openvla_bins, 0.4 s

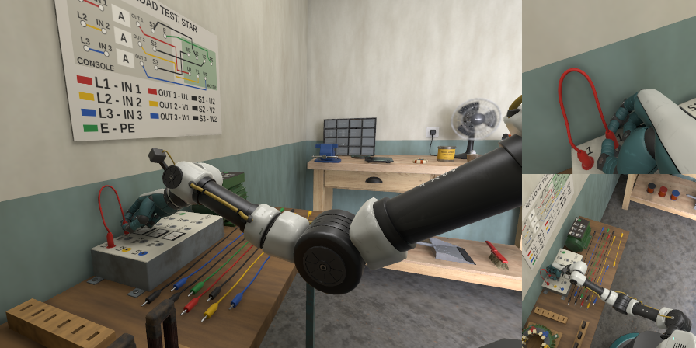R -317 128 593, -64 72 -28, -54 -16 83, 1, tips 17 35 106, 19 56 107, 6 45 62, -10 43 56, -22 42 51. Base. Camera 306, -2 -99 -17

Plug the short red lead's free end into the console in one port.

132 131 130 138 132 114 0 128 128 128 128 128 128 128 128 128 128 128 128 128 128 128 128 128 128
